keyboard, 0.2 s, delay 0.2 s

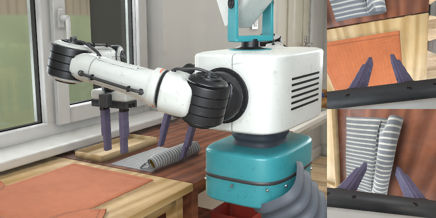R 22 402 1560, -25 95 18, 77 31 -56, 82. L -142 341 1346, 1 100 0, 82 -1 -58, 50. Base. Camera 448, 0 17 99, 100 2 0

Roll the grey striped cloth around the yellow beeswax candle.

R> a8 r11 w7
